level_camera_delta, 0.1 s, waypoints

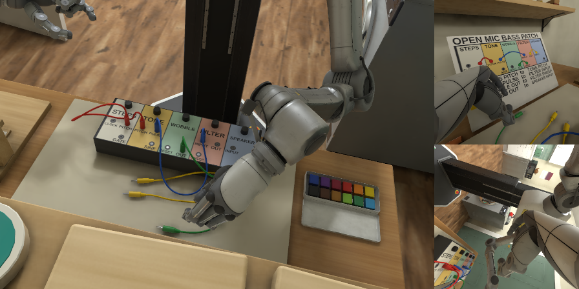R -236 495 685, 84 35 -41, 44 -1 90, 39, tips 13 13 128, 16 89 130, 6 47 80, -11 44 72. L 13 608 339, -58 81 3, 39 24 89, 12, tips 16 -30 122, 18 -69 124, 7 -47 81, -11 -44 72. Base. Camera 1466, 7 78 62, 100 -10 0

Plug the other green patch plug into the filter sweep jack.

R500500500500500500500 L498519496513489502496t500497500i500504499m500500498r500500498
